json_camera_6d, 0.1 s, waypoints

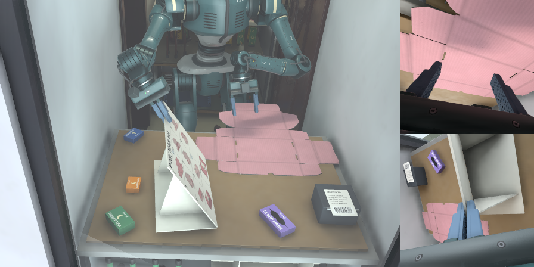R -103 -43 1258, 49 82 29, -87 45 21, 3. L 181 -90 1638, 12 98 19, 98 -14 12, 80. Base. Camera 1769, 4 -82 -57
{"right": {"position": [-0.103, -0.043, 1.258], "rotation": [-0.042, 0.351, -0.935, -0.870, 0.447, 0.207], "gripper": 0.003}, "left": {"position": [0.181, -0.090, 1.638], "rotation": [-0.145, -0.168, 0.975, 0.982, -0.144, 0.121], "gripper": 0.080}, "base": [0.000, 0.000, 0.000]}

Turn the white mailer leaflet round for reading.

{"right": {"position": [-0.112, -0.012, 1.275], "rotation": [0.017, 0.346, -0.938, -0.863, 0.478, 0.161], "gripper": 0.001}, "left": {"position": [0.181, -0.090, 1.637], "rotation": [-0.154, -0.160, 0.975, 0.981, -0.143, 0.132], "gripper": 0.080}, "base": [0.001, 0.000, 0.001]}
